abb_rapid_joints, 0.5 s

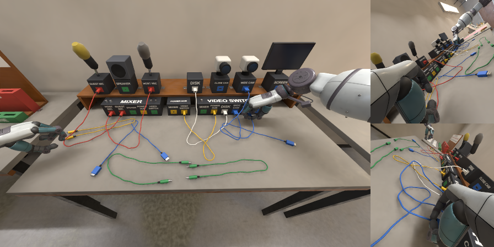R joints 123 66 -100 93 126 -57 -70, 735 -345 33, 8 6 -100, 16 98 7, 0, tips 24 46 134, 28 66 136, 9 54 87. L joints 123 104 -106 107 158 -45 -90, 550 510 67, 32 -39 -86, -54 68 -50, 9, tips 24 -37 133, 26 -79 136, 8 -54 93. Torso joints 328. Base. Head 0 45. Camera 247 0 480, 71 0 -71, 0 -100 0
T_ROB_R: MoveAbsJ [123.4,66.4,-99.6,92.8,126.0,-56.5,-69.6], vmax, fine, tool0;
T_ROB_R: g_MoveTo 0.0;
T_ROB_R: Set_thumb [24.1,45.9,133.6];
T_ROB_R: Set_index [28.0,65.6,136.2];
T_ROB_R: Set_middle [8.8,53.9,86.9];
T_ROB_L: MoveAbsJ [122.8,103.8,-105.6,107.5,158.5,-44.8,-90.1], vmax, fine, tool0;
T_ROB_L: g_MoveTo 8.9;
T_ROB_L: Set_thumb [23.8,-37.3,133.5];
T_ROB_L: Set_index [26.1,-79.3,135.6];
T_ROB_L: Set_middle [8.3,-53.9,93.0];
Set_torso [328.3];
Set_base [0.0,0.0,0.0];
Set_head [0.0,45.0];

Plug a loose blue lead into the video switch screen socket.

T_ROB_R: MoveAbsJ [124.7,65.3,-101.7,91.5,127.2,-56.0,-70.5], vmax, fine, tool0;
T_ROB_R: Set_thumb [24.7,49.6,132.0];
T_ROB_R: Set_index [28.6,61.5,134.1];
T_ROB_R: Set_middle [8.8,53.9,86.7];
T_ROB_L: MoveAbsJ [122.9,103.8,-105.4,107.4,158.4,-44.9,-89.9], vmax, fine, tool0;
T_ROB_L: Set_thumb [23.8,-36.9,133.7];
T_ROB_L: Set_index [25.6,-79.3,135.6];
T_ROB_L: Set_middle [8.0,-54.0,92.2];
Set_torso [326.8];
Set_base [0.1,0.0,0.0];
